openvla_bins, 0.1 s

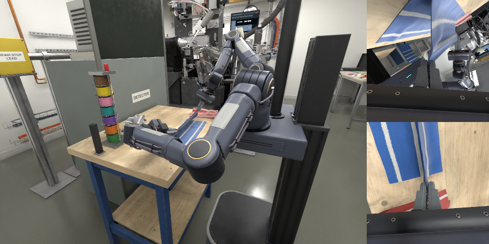R 103 -88 1123, -42 80 43, -83 -53 19, 2. L -45 44 797, 63 -1 77, -48 -79 38, 2. Base. Camera 1247, -3 -93 -37

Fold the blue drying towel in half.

131 133 128 130 126 135 0 132 133 128 128 130 141 0 128 128 128
